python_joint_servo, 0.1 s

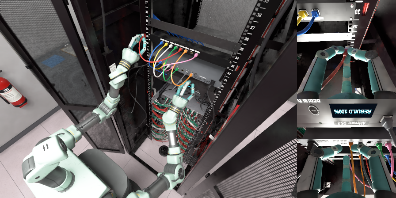R joints 57 15 -42 85 -49 -44 37, 752 -130 1352, 83 1 55, -29 86 42, 26, tips 0 -21 146, 18 10 147, -19 10 147. L joints 72 4 -16 97 3 -63 -22, 696 168 1563, 89 5 46, 18 88 -45, 8, tips 0 11 145, 13 -7 147, -9 -4 146. Torso joints 460. Base. Camera 126 -322 1965, 50 40 -77, 60 -80 -2
right.servo_j([0.996, 0.266, -0.732, 1.479, -0.851, -0.767, 0.650])
right.gripper.move(0.026)
right.move_thumb(0.000, -0.021, 0.146)
right.move_index(0.018, 0.010, 0.147)
right.move_middle(-0.019, 0.010, 0.147)
left.servo_j([1.262, 0.068, -0.276, 1.696, 0.053, -1.106, -0.379])
left.gripper.move(0.008)
left.move_thumb(0.000, 0.011, 0.145)
left.move_index(0.013, -0.007, 0.147)
left.move_middle(-0.009, -0.004, 0.146)
torso.move(0.460)
base.move(0.000, 0.000, 0.000)

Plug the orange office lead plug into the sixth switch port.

right.servo_j([1.087, 0.272, -0.744, 1.538, -0.452, -0.880, 0.387])
right.move_thumb(0.000, -0.020, 0.146)
left.servo_j([1.263, 0.068, -0.276, 1.696, 0.057, -1.107, -0.379])
left.gripper.move(0.011)
left.move_thumb(0.000, -0.005, 0.136)
left.move_index(-0.018, 0.011, 0.121)
left.move_middle(0.011, 0.007, 0.132)
